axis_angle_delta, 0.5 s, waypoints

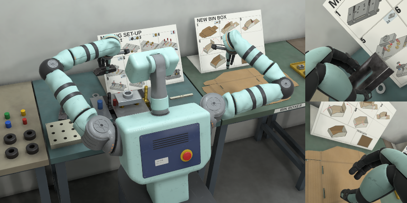R 420 -478 203, 0 0 -100, 71 -70 0, 28, tips 13 19 105, 20 59 105, 6 60 105. L 591 79 177, 0 0 -100, -98 -20 0, 33, tips 11 -17 104, 20 -62 105, 5 -62 105. Base. Camera -892 449 1135, 74 -31 -60, -36 -93 4

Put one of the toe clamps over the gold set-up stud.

right position: 0.0 0.0 0.0; thumb: 0.0 0.0 0.0; index: 0.0 0.0 0.0; middle: 0.0 0.0 0.0
left position: -7.9 -9.9 0.9; rotation: -0.02 0.07 -1.00 7.4; gripper: 1.8; thumb: 0.3 -2.1 -0.5; index: -0.1 1.1 -0.2; middle: -0.1 1.1 -0.3
base: 0.0 0.0 0.0
